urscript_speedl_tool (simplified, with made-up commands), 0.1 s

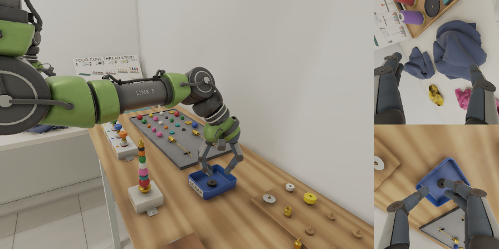R 87 356 513, 0 100 0, -100 0 5, 29, tips 0 -24 145, 12 22 146, -12 22 147. L -646 271 1029, -5 83 56, -10 55 -83, 126, tips 0 75 145, 12 -74 147, -12 -74 147. Base. Camera 419, 0 40 92, 100 -1 0

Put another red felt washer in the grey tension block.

right: speedl(in_tool([0.123, -0.195, -0.020, -0.01, 0.00, 0.23]), a=5)
right: rq_move(197)
right: set_thumb([0.000, 0.000, 0.000])
right: set_index([0.000, 0.000, 0.000])
right: set_middle([0.000, 0.000, 0.000])
left: speedl(in_tool([0.000, 0.000, 0.000, 0.00, 0.00, 0.00]), a=5)
left: rq_move(0)
left: set_thumb([0.000, 0.000, 0.000])
left: set_index([0.000, 0.000, 0.000])
left: set_middle([0.000, 0.000, 0.000])
set_base([0.000, 0.000, 0.00])
